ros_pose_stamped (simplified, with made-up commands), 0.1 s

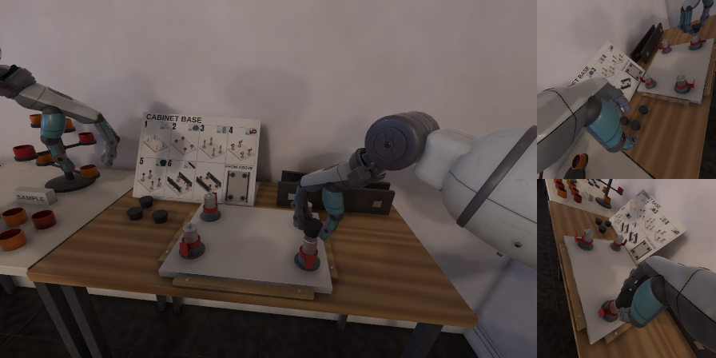R 726 -62 123, -1 0 -100, 51 86 0, 31, tips 21 33 153, 34 86 154, 9 83 153. L 610 456 219, 0 1 -100, -93 38 0, 52, tips 21 -22 153, 34 -94 155, 9 -94 155. Camera 282 -114 436, 85 32 -43, 38 -93 5
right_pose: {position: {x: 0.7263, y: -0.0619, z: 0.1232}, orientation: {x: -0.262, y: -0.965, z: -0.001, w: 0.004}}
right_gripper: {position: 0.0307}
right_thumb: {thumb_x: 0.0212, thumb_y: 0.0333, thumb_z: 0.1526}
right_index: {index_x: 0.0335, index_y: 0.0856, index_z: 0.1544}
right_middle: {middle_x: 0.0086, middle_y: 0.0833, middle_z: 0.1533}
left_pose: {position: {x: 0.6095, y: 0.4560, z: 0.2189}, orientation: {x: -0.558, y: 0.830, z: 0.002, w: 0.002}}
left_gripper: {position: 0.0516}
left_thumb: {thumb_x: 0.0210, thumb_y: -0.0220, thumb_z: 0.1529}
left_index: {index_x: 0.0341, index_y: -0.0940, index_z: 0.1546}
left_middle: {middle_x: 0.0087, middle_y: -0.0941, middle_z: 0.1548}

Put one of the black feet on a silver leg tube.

right_pose: {position: {x: 0.7264, y: -0.0620, z: 0.1162}, orientation: {x: -0.262, y: -0.965, z: 0.000, w: 0.004}}
right_gripper: {position: 0.0157}
right_thumb: {thumb_x: 0.0239, thumb_y: 0.0527, thumb_z: 0.1475}
right_index: {index_x: 0.0316, index_y: 0.0718, index_z: 0.1508}
right_middle: {middle_x: 0.0086, middle_y: 0.0772, middle_z: 0.1513}
left_pose: {position: {x: 0.6097, y: 0.4562, z: 0.2188}, orientation: {x: -0.558, y: 0.830, z: 0.002, w: 0.002}}
left_gripper: {position: 0.0519}
left_thumb: {thumb_x: 0.0211, thumb_y: -0.0218, thumb_z: 0.1530}
left_index: {index_x: 0.0340, index_y: -0.0941, index_z: 0.1546}
left_middle: {middle_x: 0.0086, middle_y: -0.0941, middle_z: 0.1548}
